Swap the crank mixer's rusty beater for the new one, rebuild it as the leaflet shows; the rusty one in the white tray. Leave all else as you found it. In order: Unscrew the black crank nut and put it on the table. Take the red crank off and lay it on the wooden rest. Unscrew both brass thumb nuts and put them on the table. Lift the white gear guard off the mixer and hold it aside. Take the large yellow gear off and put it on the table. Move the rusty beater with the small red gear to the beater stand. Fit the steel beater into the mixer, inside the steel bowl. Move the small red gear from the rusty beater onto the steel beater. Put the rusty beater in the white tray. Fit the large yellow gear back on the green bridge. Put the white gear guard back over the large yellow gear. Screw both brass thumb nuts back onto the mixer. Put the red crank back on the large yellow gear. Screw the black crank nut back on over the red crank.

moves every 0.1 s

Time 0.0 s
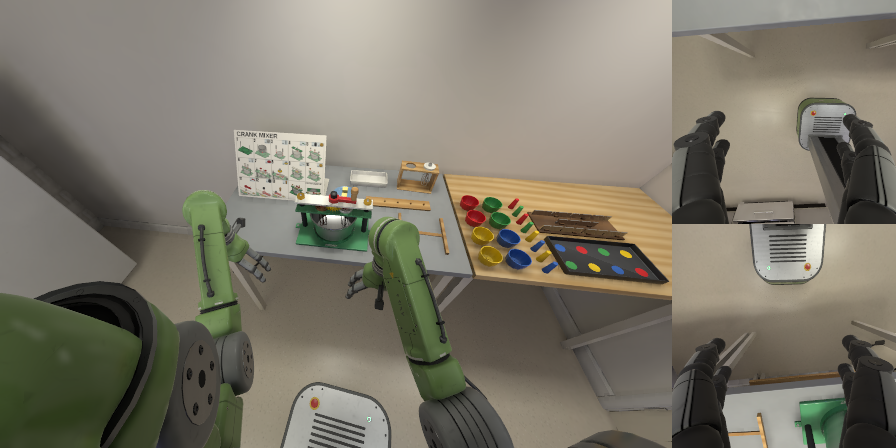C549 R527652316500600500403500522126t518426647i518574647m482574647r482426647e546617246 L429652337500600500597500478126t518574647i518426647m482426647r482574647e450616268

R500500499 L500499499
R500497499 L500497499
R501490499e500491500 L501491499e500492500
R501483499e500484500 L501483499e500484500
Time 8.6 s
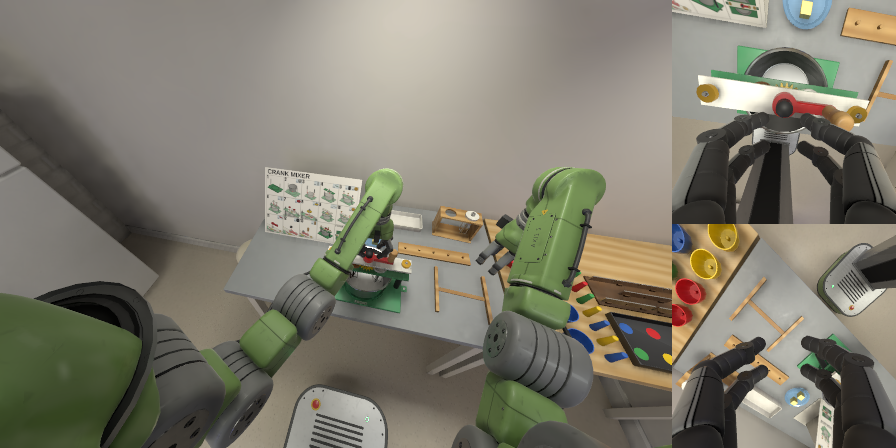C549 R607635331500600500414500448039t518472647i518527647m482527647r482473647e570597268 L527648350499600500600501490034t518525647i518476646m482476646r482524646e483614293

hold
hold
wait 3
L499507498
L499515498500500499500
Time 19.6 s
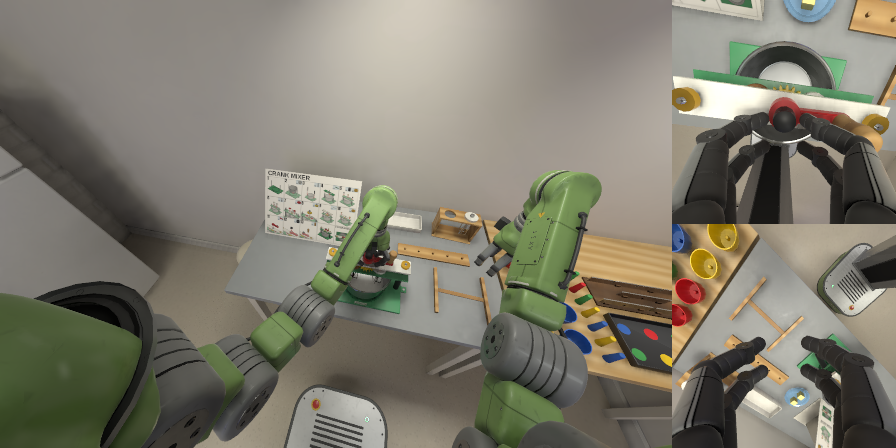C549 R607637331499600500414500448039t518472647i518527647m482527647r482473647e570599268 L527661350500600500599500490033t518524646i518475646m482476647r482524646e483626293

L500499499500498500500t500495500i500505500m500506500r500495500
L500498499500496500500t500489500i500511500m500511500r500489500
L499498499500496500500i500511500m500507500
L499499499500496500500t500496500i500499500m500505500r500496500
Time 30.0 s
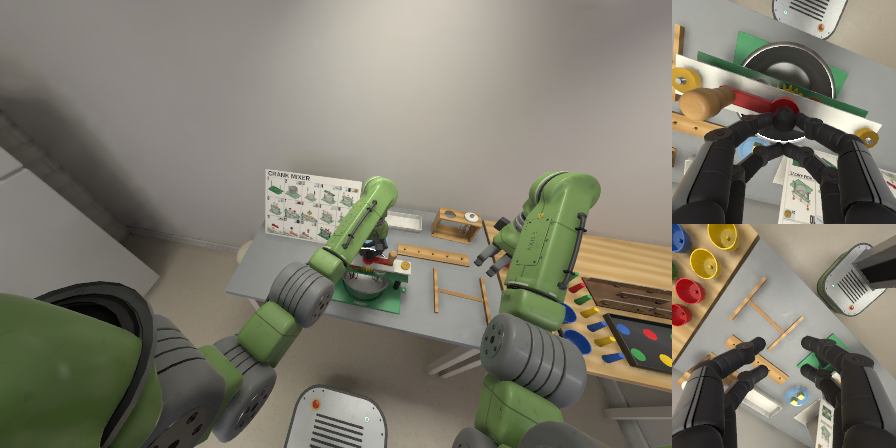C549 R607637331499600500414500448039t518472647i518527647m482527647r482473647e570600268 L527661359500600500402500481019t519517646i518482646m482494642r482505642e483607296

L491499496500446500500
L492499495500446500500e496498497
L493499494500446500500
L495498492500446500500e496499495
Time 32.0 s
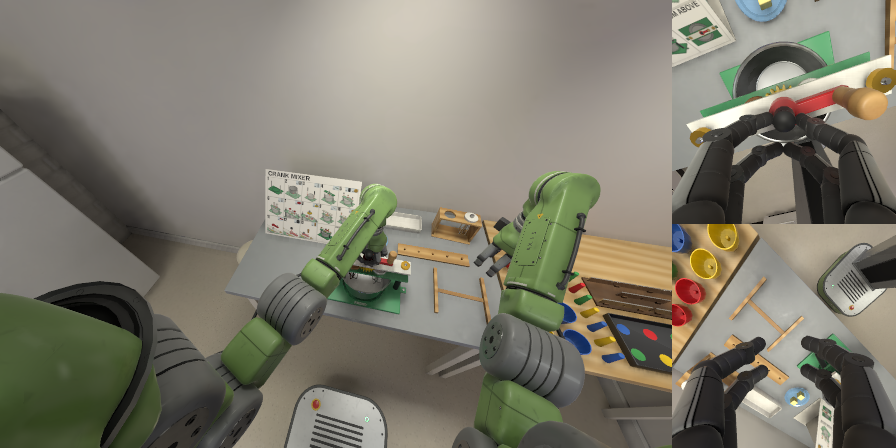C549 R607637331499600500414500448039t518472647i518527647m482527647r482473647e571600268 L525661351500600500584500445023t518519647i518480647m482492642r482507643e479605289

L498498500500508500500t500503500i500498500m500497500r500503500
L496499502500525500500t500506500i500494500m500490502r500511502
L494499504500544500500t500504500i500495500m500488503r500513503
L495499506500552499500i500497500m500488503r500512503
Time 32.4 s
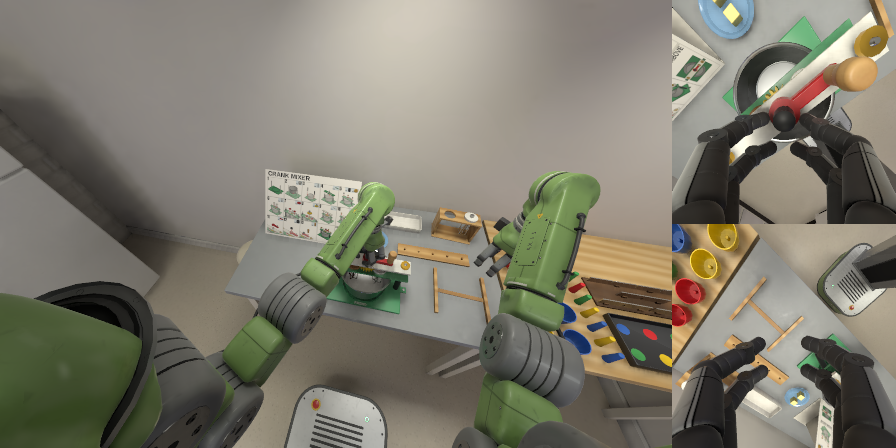C549 R607637331499600500414500448039t518472647i518527647m482527647r482473647e570600268 L524660353500600500549500413033t518525647i518475647m482482645r482518645e479606290

L496499507500554499500m500492502r500508502e502510508
L497499507500554500500r500505501
L498499507500554500500m500497501
L501498507500554500500
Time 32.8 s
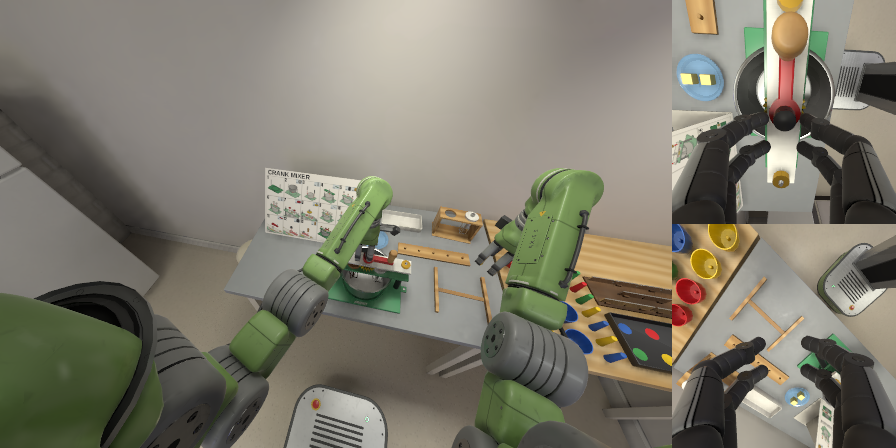C549 R607636331500600500414500448039t518472647i518527647m482527647r482473647e571599268 L523659356500600499470499405034t518525647i518475647m482476646r482524646e480609293

L503500506500554500500
L504499505501554500500
L505499504501554499500
L506499502500554500500
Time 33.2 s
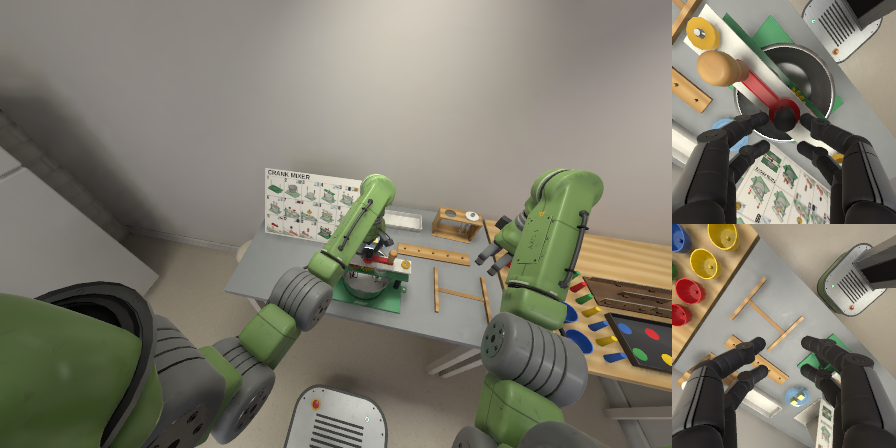C549 R607636331500600500414500448039t518472647i518527647m482527647r482473647e570599268 L526659359500600500410500457034t518525647i518475647m482476647r482524646e482611296

L506500499500554500500
L506500496500554500500
L505499494500554500500
L503499494500554500500
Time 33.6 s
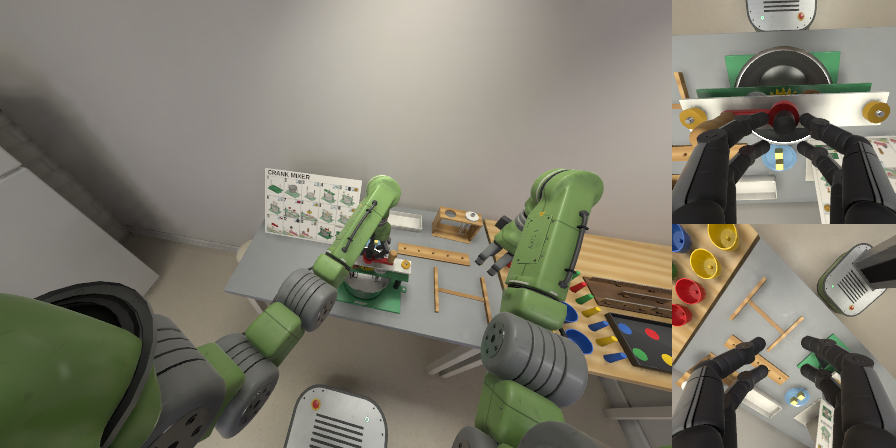C549 R607636331500600500414500448039t518472647i518527647m482527647r482473647e570599268 L528659357499600500407499538034t518525647i518475647m482476647r482524646e484614296

L502499494500554500500
L501499495500554500500
L501499495500554500500
L500500495500554500500
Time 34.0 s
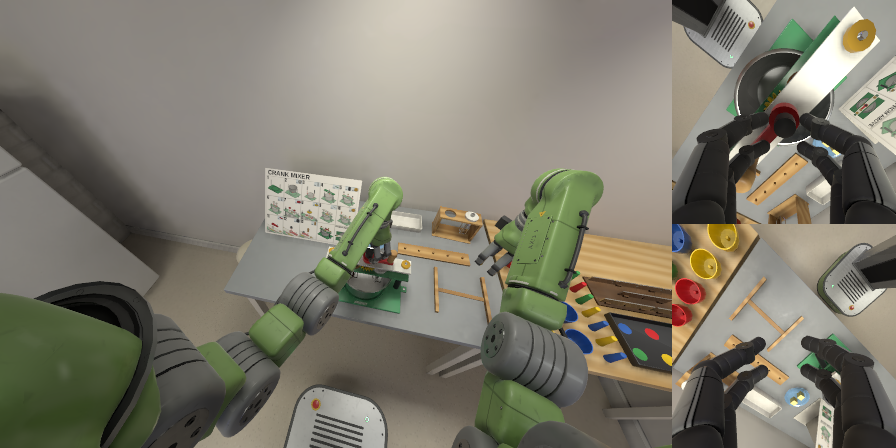C549 R607636331500600500414500448039t518472647i518527647m482527647r482473647e571599268 L530659355499600500465500594034t518525647i518475647m482476647r482524646e485617296

L499500496500554500500e500503498
L499499495500553500500e499499498
L498499495500554500500e499499498
L497500495500554500500e498502498
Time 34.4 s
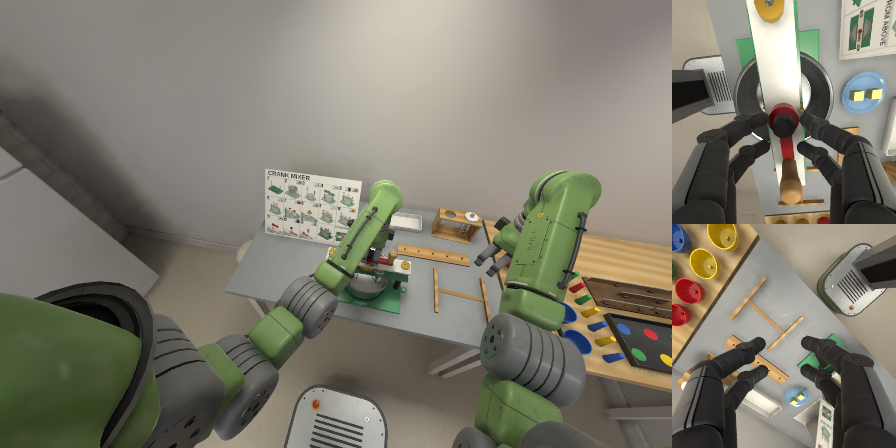C549 R607637331499600500414500448039t518472647i518527647m482527647r482473647e570600268 L530660354500600500535500594034t518525647i518475647m482476647r482524646e485619295

L496499495500554500500e498502498
L496499494500554500500
L496500493500554500500
L495501493500554500500
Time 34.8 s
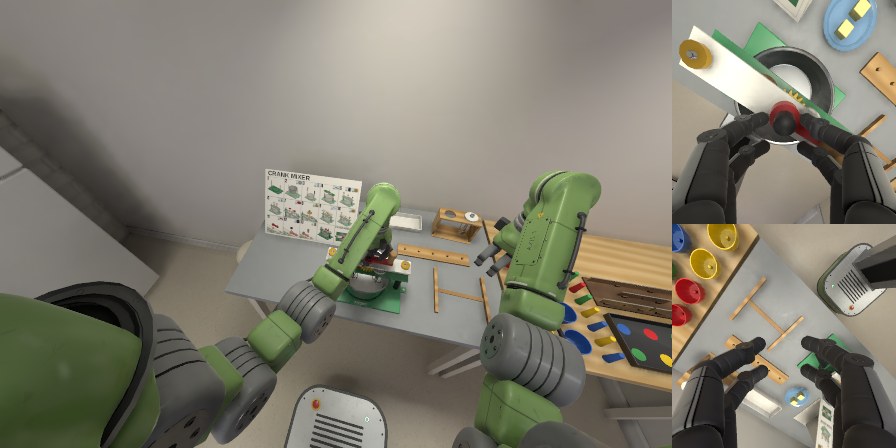C549 R607637331499600500414500448039t518472647i518527647m482527647r482473647e570600268 L528660351500600500596500528034t518525647i518475647m482476647r482524646e484622293

L494500493500550500500
L495500495500531500500
hold
hold
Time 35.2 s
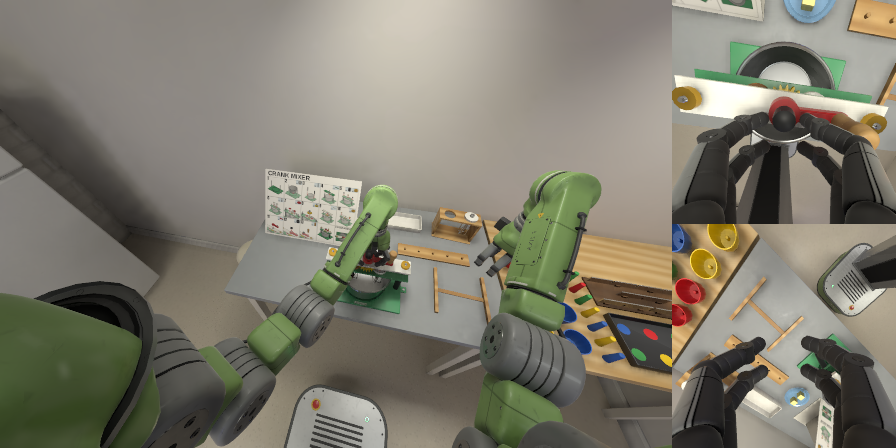C549 R607637331499600500414500448039t518472647i518527647m482527647r482473647e571600268 L527660350500600500600500490034t518525647i518475647m482476647r482524646e483624292

L499499500500500500500
hold
hold
L499499499500498500500t500496500i500503500m500503500r500498501
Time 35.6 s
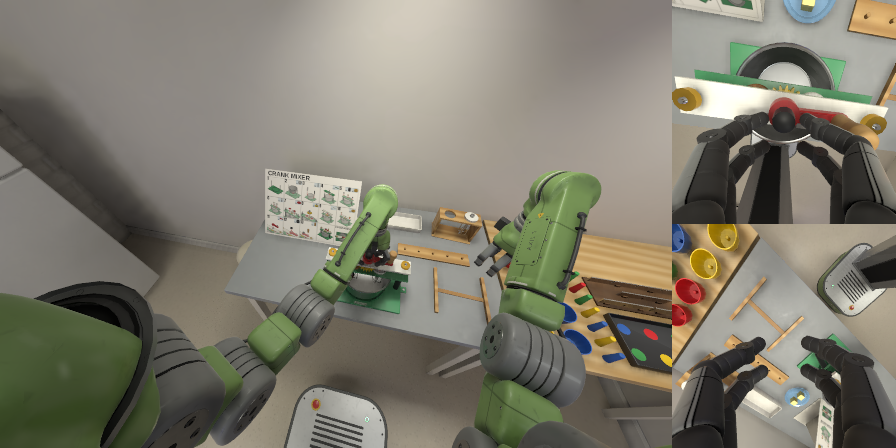C549 R607637331499600500414500448039t518472647i518527647m482527647r482473647e570600268 L527660350500600500600500490033t518525647i518475647m482476647r482524646e483624292

L499499499500496500500t500491500i500509500m500508500r500493501
L499499499500496500500t500494500i500506500m500506500r500495500
L499499499500496500500t500494498i500509498m500508498r500492498
L499499499500496499500t500490495i500516494m500515494r500485494
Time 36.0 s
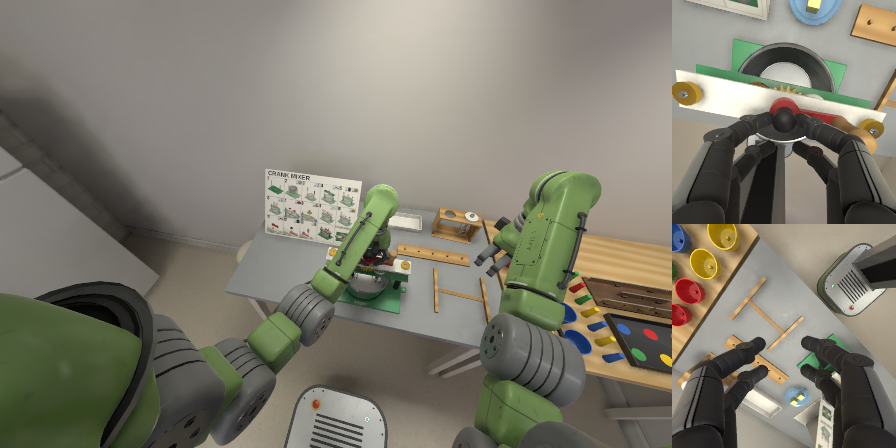C549 R607637331499600500414500448039t518472647i518527647m482527647r482473647e570600268 L527660350500600500600500497021t518518647i518481647m482484646r482517646e483624292

L499500499500496499500t500484493i500523490m500521491r500479491
L500499499500496500500
L500499499500493500500t500483493i500523490r500489495
L503498499500475500500t500484494r500490496
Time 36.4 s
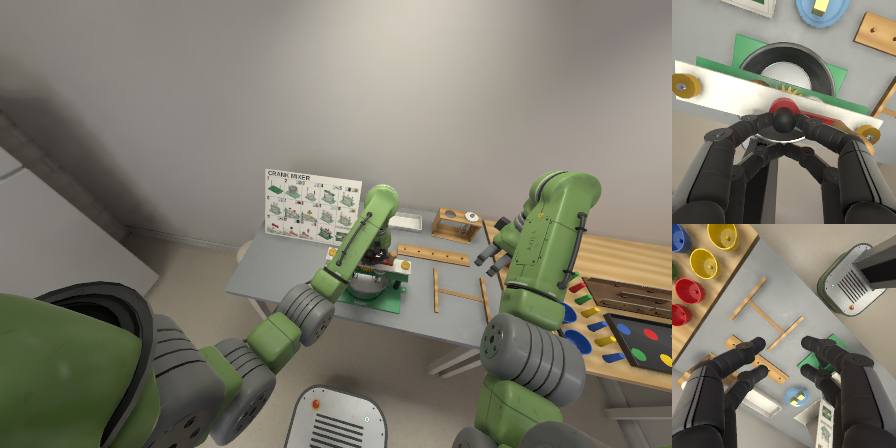C549 R607637331500600500414500448039t518472647i518527647m482527647r482473647e571600268 L528661350500600500600500509018t518517646i518482646m482495641r482506642e483623292

L505498500500456500500
L506499502500448500500
L506499503500447500500
L505498505501446500500
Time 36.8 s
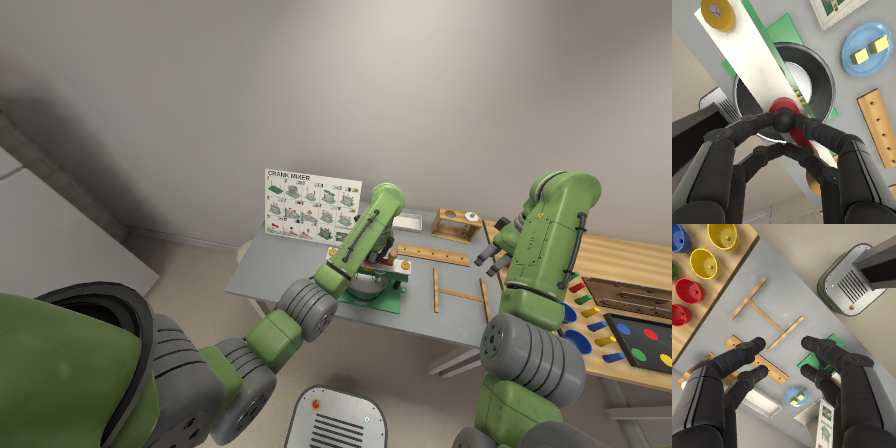C549 R607637331500600500414500448039t518472647i518527647m482527647r482473647e570600268 L531660352500600500564500577018t518517646i518482646m482494642r482506642e485619293

L503498506501446500500
L502498506500447500500e503492506
L500499507500447499500
L499499507501446500500
